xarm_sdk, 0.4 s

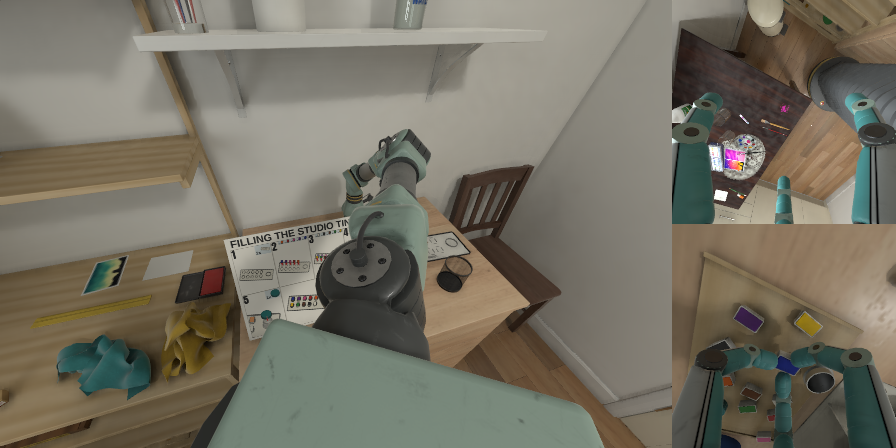R 160 -750 41, -2 2 -100, -45 89 3, 19, tips 0 -16 131, 16 7 132, -16 8 133. L 398 389 466, 0 0 -100, 0 -100 0, 142, tips 0 82 147, 71 -41 147, -71 -41 147. Base. Head -74 42. Camera 46 -83 683, 20 -71 -67, -96 -27 0
right.set_servo_cartesian([159.7, -750.3, 41.4, 178.5, -0.3, -153.0])
right.set_gripper_position(112)
right.move_thumb(0.0, -16.3, 131.2)
right.move_index(16.1, 7.5, 132.4)
right.move_middle(-16.0, 8.0, 132.7)
left.set_servo_cartesian([398.3, 388.9, 466.0, 180.0, 0.1, 0.0])
left.set_gripper_position(850)
left.move_thumb(0.0, 82.0, 146.6)
left.move_index(71.1, -41.0, 146.5)
left.move_middle(-71.1, -41.0, 146.5)
base.move(0.0, 0.0, 0.0)
head.move(-74.5, 42.0)

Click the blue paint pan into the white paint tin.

right.set_servo_cartesian([142.3, -750.0, 59.2, 178.5, -0.3, -153.0])
right.set_gripper_position(24)
right.move_thumb(0.0, -13.3, 130.2)
right.move_index(5.2, 5.5, 126.4)
right.move_middle(-5.9, 3.5, 126.0)
left.set_servo_cartesian([398.1, 389.0, 466.1, 179.9, 0.1, 0.0])
base.move(0.1, 0.0, 0.0)
